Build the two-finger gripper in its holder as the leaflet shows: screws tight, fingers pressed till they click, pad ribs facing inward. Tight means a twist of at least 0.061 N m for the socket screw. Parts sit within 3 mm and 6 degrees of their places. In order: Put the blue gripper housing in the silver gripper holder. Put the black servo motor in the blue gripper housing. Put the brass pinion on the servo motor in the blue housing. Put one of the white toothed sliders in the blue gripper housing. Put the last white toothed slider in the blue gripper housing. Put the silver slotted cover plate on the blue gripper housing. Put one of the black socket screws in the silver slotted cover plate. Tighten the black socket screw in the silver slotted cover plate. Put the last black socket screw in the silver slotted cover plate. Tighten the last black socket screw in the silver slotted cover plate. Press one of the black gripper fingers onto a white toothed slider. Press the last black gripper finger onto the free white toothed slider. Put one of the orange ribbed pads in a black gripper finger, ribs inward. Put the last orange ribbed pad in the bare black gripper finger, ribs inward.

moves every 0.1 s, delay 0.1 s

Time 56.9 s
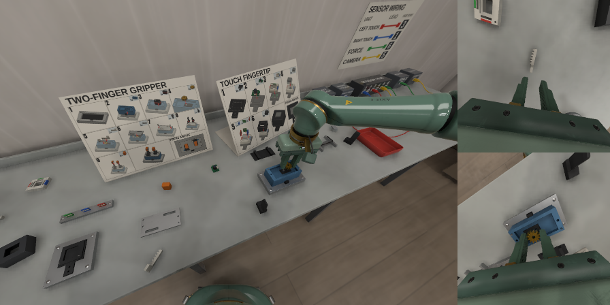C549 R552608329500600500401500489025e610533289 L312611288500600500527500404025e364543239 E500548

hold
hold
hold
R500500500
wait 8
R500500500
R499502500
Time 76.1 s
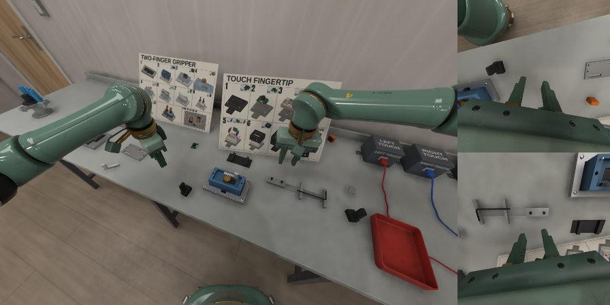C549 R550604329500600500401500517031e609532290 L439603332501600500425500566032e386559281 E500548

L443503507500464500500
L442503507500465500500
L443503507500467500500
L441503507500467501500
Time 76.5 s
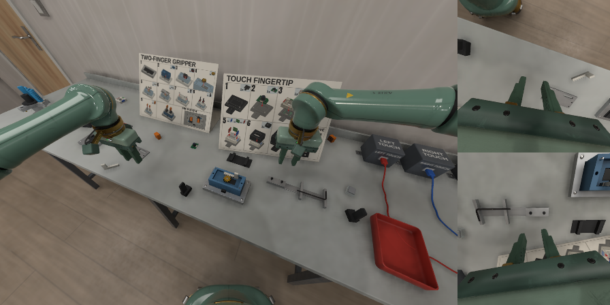C549 R550604329500600500401500517031e609532290 L418605335501600500403501525032e380557274 E500548

L441504507501470501500
L441506507501472501500
L448508505500477500500
L458509504500483500500
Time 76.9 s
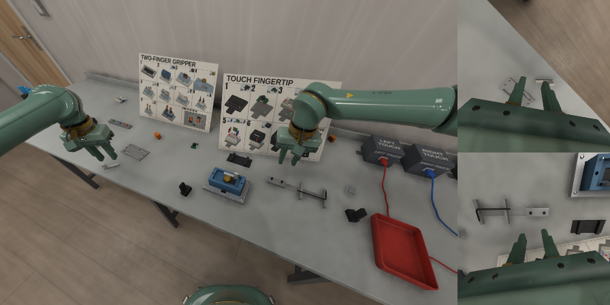C549 R550604329500600500401500517031e609532290 L394607338500600500402500480032e376554268 E500548

L473509503501490501500
L485509502
L495506501
L499502500
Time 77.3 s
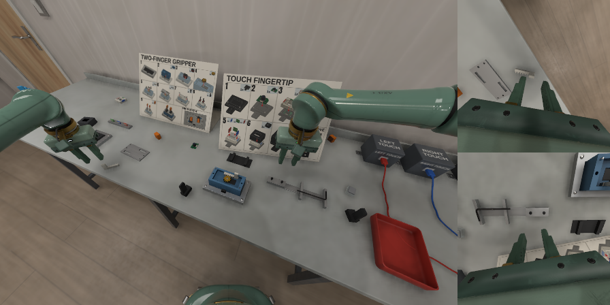C549 R550604329500600500401500517031e609532290 L381611340500600500407500463032e375555267 E500548

hold
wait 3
L501499500
hold
hold
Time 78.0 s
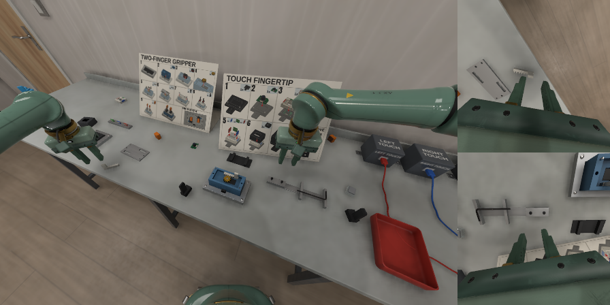C549 R550604329500600499401500517031e609532290 L380611340500600500407500464032e375555267 E500548

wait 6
L503506501
L504513502
L504517502499501500500
L502517501
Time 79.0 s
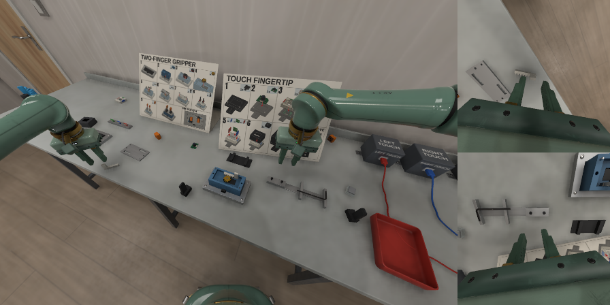C549 R550604329500600500401500517031e609532290 L382615341500600500407500464032e376557268 E500548

L501516500
L500514499
L500509499
L500504499
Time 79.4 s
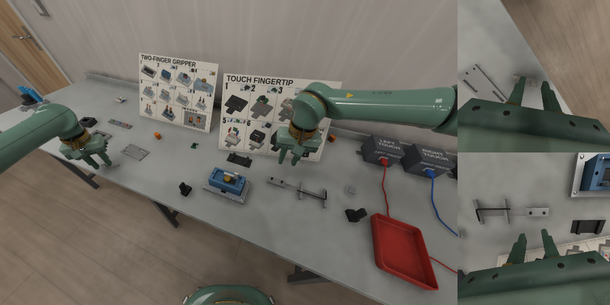C549 R550604329500600500401500517031e609532290 L382622341500600499406500465032e378559269 E500548

L500501500
hold
hold
L500499499500500500468
hold
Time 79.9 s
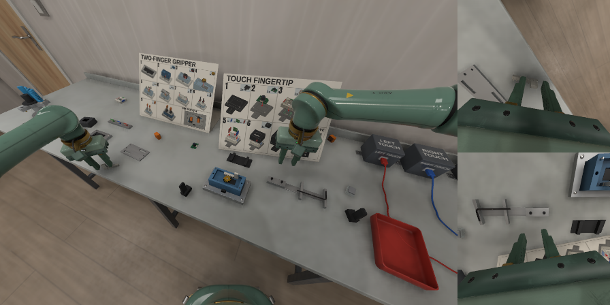C549 R550604329500600499401500517031e609532290 L382622341500600499406500465032e378560269 E500548

hold
hold
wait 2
L500492500
L501483500
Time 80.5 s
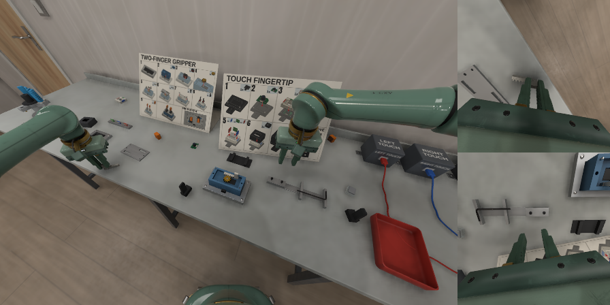C549 R550604329500600499401500517031e609532290 L382622341500600499406500465013e378560269 E500548

L505468498500502500500
L512458496500505499500
L528462493500509499500
L543472489500512500500
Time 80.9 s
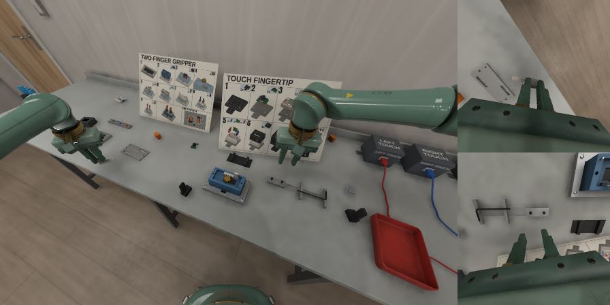C549 R550604329500600499401500517031e609532290 L384611340500600500405500468013e376556268 E500548

L553483487500515500500
L556490486499516499500
L558494486499518499500
L557496486500518500500
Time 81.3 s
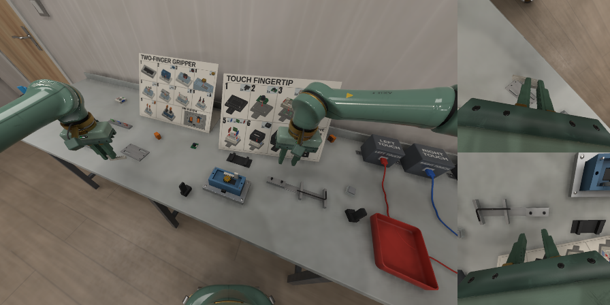C549 R550604329500600499401500517031e609532290 L404602335500600500401500487013e376553269 E500548

L558497485500518500500
L558497485500518499500
L558497486499518499500
L556497486499517499500
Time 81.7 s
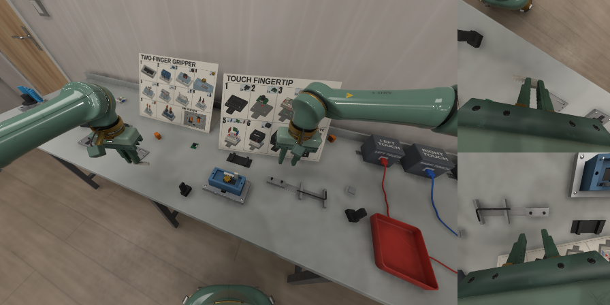C549 R550604329500600499401501517031e609532290 L428601329500600501401500513013e380554275 E500548

L556497486500515500500e525506525
L552497487500512500500
L539498490500509500500
L525498493500505499500
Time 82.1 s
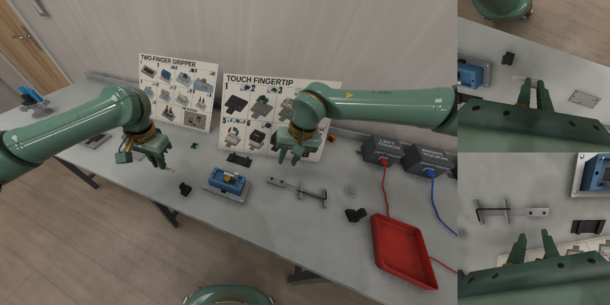C549 R550604329500600499401501517031e609532290 L453600323499600500407499536013e392556287 E500548

L511499496500502499500
hold
hold
hold
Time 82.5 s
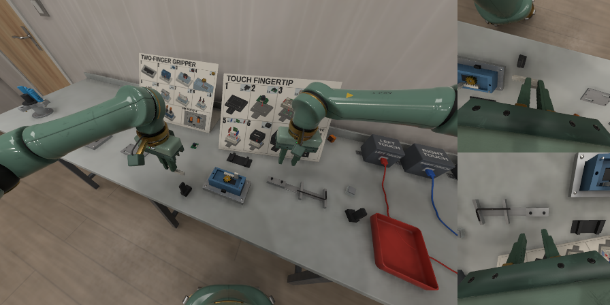C549 R550604329500600499401500517031e609532290 L457600322500600500408500539013e394556288 E500548

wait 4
B500499500
B501497499
B501496498
L500500500
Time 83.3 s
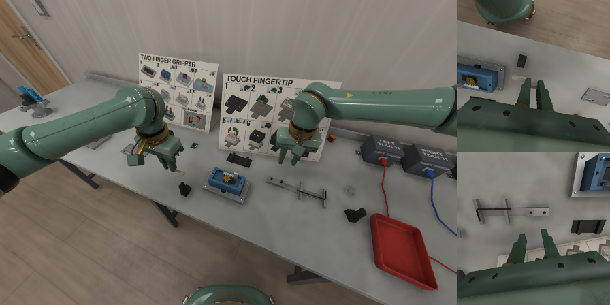C549 R550604329500600500401501517031e609532290 L457600322500600500408500539013e394556288 E500548

hold
hold
hold
hold
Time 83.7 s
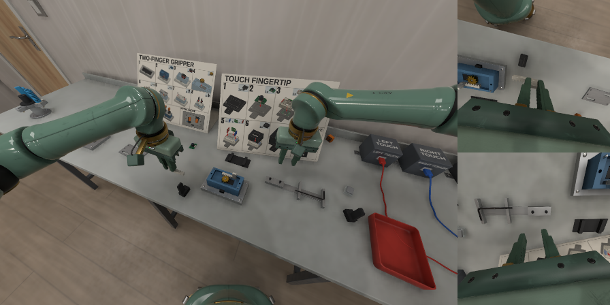C549 R550604329500600500401500517031e609532290 L457600322500600500408500539013e394556288 E500548

hold
L500499499
hold
hold
L508498499
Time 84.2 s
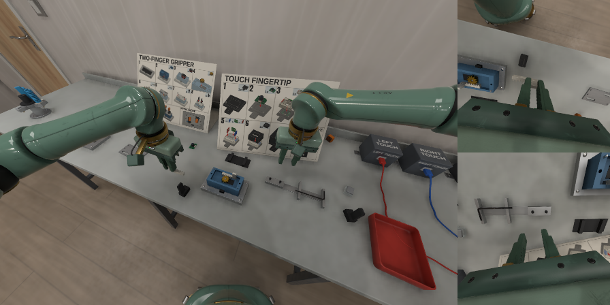C549 R550604329500600499401500517031e609532290 L457600322500600500408500539013e393556288 E500548

L518497498
L535495497
L550493496
L559494495499500500500e547495527
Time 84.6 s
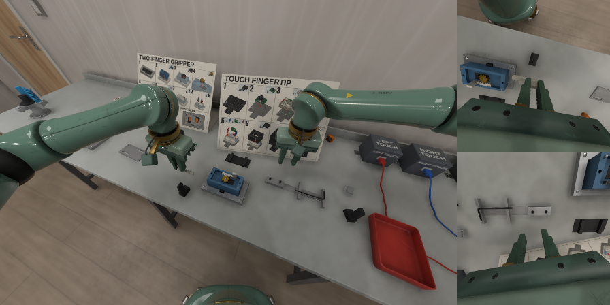C549 R550604329500600499401501517031e609532290 L467598321500600500408500539013e399555292 E500548

L560499494499500500500e551499524
L548510495e542508514
L532519497
L516520498
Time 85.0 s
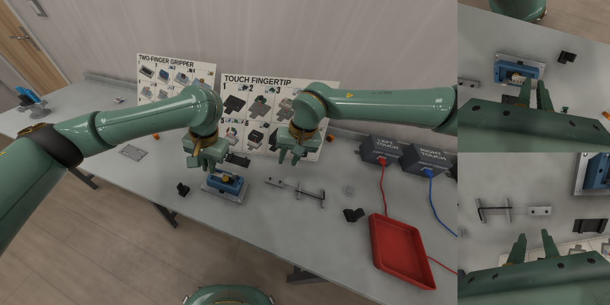C549 R550604329500600499401500517031e608532290 L488600319499600499408499539013e418554301 E500548

L505516499
L500508500
hold
L500500499
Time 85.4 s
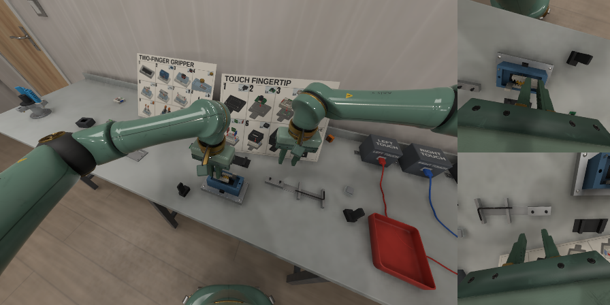C549 R550604329500600499401500517031e609532290 L491606319500600499408500539013e422559301 E500548

L500500499
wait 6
L500502499
L500504499
L500505499
